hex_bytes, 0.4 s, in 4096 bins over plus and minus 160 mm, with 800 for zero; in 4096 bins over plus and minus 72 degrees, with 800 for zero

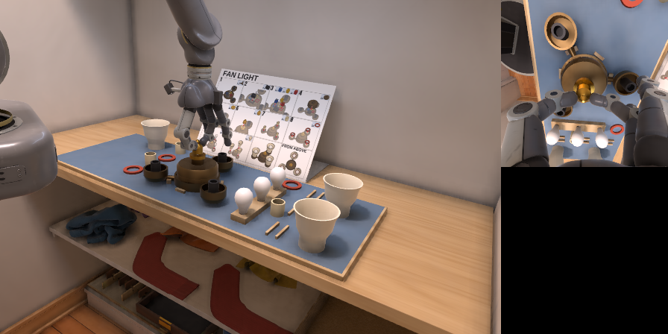R -115 320 911, 0 100 0, 49 0 87, 19, tips 0 -24 158, 30 99 175, 0 19 161, -30 95 176. Base. Camera 440, 2 38 93, 100 -6 0

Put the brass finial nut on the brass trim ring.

7FC7E78037FB803DA9F83800800800800800800800800800800800800800800800
